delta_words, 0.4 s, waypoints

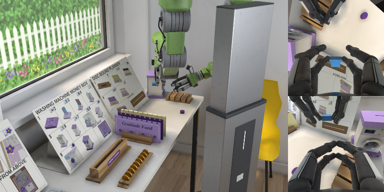R 175 709 1871, -91 41 -8, -8 0 100, 0, tips 19 -5 146, 18 8 146, -18 5 146, -18 -8 146. L 85 659 1833, 1 100 -1, 9 -1 -100, 48, tips 19 32 146, 18 -32 147, -18 -24 151, -18 23 150. Base. Camera 812, -1 38 93, 100 1 0

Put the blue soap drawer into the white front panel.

R right 0 tipaway 0 open 1t500502499i500497498m500497498r500503498 L right 0 close 1t500500501m500515496r500486497 B502490393
